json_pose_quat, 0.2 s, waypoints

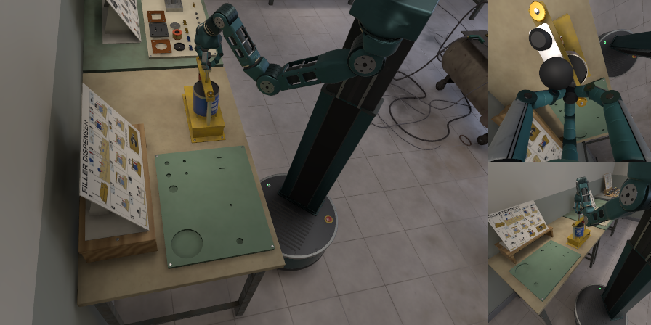R 139 -524 1084, -1 2 -100, 16 99 1, 17, tips 0 -16 150, 15 9 151, -14 8 151. Base. Camera 1084 73 1974, -56 -22 -80, -51 85 13
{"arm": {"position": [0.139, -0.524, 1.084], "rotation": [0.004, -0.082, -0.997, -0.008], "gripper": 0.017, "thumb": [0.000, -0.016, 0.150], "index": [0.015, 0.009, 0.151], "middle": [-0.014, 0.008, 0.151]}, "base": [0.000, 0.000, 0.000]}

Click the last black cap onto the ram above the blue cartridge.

{"arm": {"position": [0.139, -0.524, 1.089], "rotation": [0.005, -0.082, -0.997, -0.007], "gripper": 0.001, "thumb": [0.000, 0.004, 0.139], "index": [-0.013, -0.007, 0.131], "middle": [0.013, -0.007, 0.132]}}
